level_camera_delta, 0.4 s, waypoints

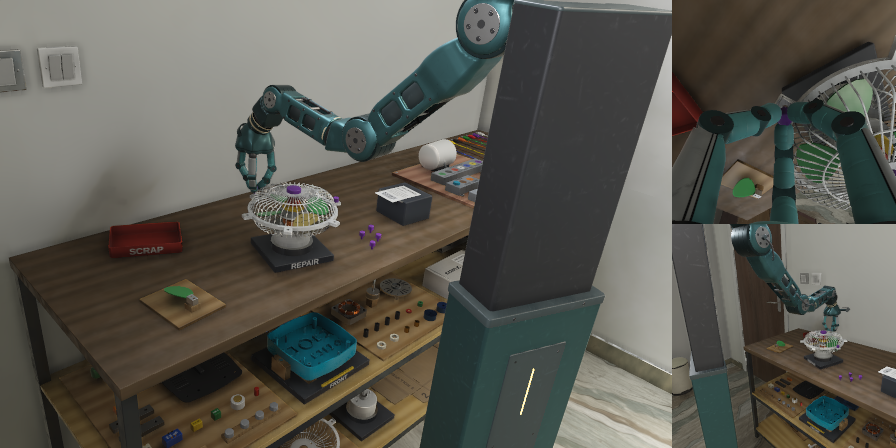R -165 556 1333, 0 100 0, 85 0 -52, 8, tips 0 -12 151, 11 6 152, -11 6 152. Base. Camera 1530, 3 44 90, 100 -7 0

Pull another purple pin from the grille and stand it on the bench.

R501499499500500500492t500513493i480489487m520489487 B500500500
